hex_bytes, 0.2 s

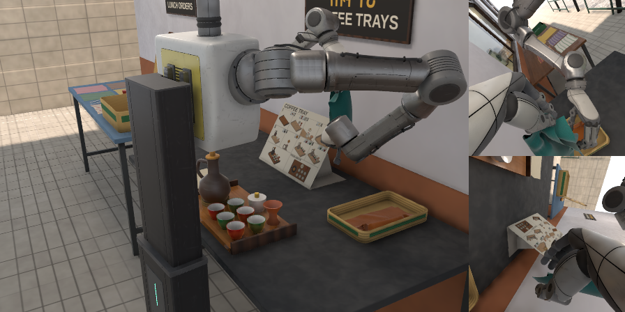R 354 549 1484, 66 52 55, -64 0 77, 35, tips 14 25 134, 25 77 135, 6 77 135, -11 77 132. L 325 345 1488, 7 100 4, -45 -1 89, 0, tips 18 -45 135, 25 -54 136, 7 -53 136, -11 -51 131. Base. Camera 828, -1 36 93, 100 4 0

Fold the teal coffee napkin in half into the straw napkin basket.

7FC7FB812800800800A77800800800800800800800800800800800800800800800800800800FFF800800800800800800800800800800800800800800800
